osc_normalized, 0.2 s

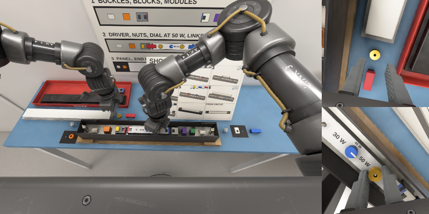R 370 12 926, 0 0 -100, 85 -53 0, 21. L 472 216 919, 0 0 -100, 100 -3 0, 32. Base. Head 0 57. Camera 120 0 1492, 54 0 -84, 0 -100 0

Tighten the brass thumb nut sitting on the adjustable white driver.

[0.000, 0.000, 0.000, 0.000, 0.000, -0.620, 0.79, 0.000, 0.000, 0.000, 0.000, 0.000, 0.000, 0.41, 0.000, 0.000, 0.000, 0.000, 0.000]
